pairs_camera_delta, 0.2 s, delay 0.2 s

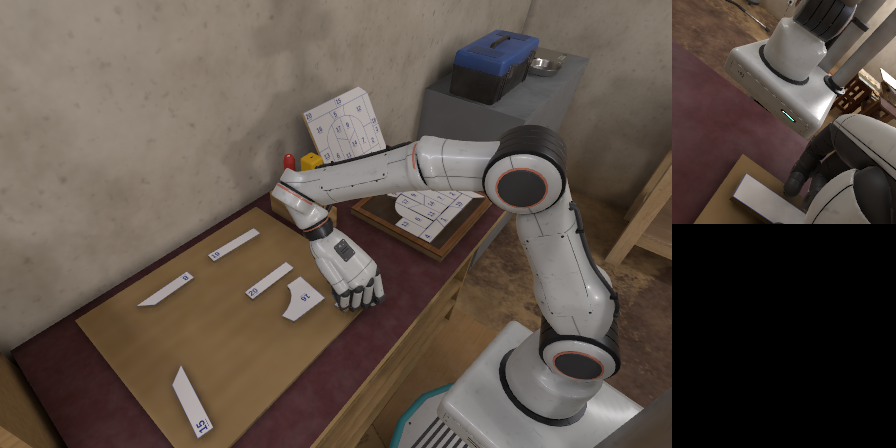R 39 170 901, -1 73 69, 78 43 -45, 17, tips 24 40 155, 24 93 157, 9 62 105, -14 57 94, -31 55 84. Base. Camera 744, 1 -74 -67

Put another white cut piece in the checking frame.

position x=+0 y=+0 z=+0 grip=-11 thumb thumb_x=+0 thumb_y=+7 thumb_z=+0 index index_x=+1 index_y=-10 index_z=+0 middle middle_x=+0 middle_y=+0 middle_z=+0 ring ring_x=+0 ring_y=+0 ring_z=+0 little little_x=+0 little_y=+0 little_z=+0 | base forward=+0 left=+0 turn_left=+0.0
